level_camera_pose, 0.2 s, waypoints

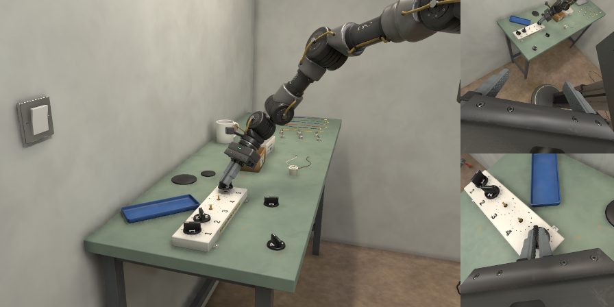R -12 489 1202, -54 74 -41, -60 0 80, 8. L 327 69 486, -29 68 68, 91 -1 40, 110. Camera 554, 0 32 95, 100 0 0
R497622551446574459440500580008 L582517371471568568591499540110

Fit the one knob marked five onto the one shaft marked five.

R497625551446574460440500580000 L582517372
